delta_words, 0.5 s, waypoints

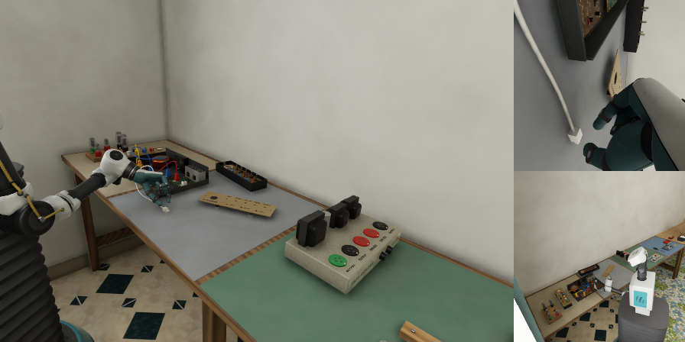R -315 486 931, 56 65 -51, 67 0 74, 8, tips 15 31 124, 16 64 125, 6 44 74, -10 40 66, -22 39 59. Base. Camera 522, 2 35 94, 100 -5 0

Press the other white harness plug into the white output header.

R right 3 down 24 near 3 tipnear 3 ccw 1 tipright 3 open 4t500497500i499502501m500500501r500500500l500500501 B500500500
